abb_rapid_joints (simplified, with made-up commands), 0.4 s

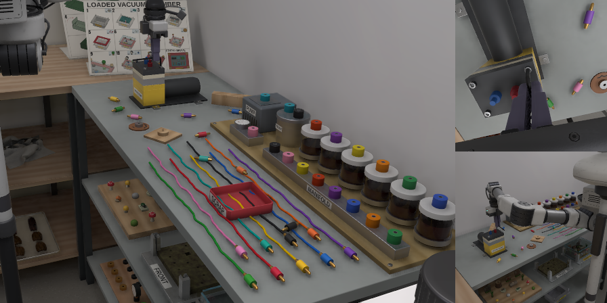R joints -71 103 86 97 76 92 -15, 723 188 166, 1 0 -100, -20 -98 0, 4. Torso joints 649. Base. Camera -174 -1436 680, 54 73 -41, 82 -58 5
MoveAbsJ [-71.5,103.4,85.8,97.4,76.1,91.9,-15.4], v10, fine, tool0;
g_MoveTo 3.6;
Set_torso [649.2];
Set_base [0.0,0.0,0.0];

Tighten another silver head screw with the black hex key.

MoveAbsJ [-71.3,104.0,85.5,96.9,75.4,92.6,-15.7], v20, fine, tool0;
g_MoveTo 0.2;
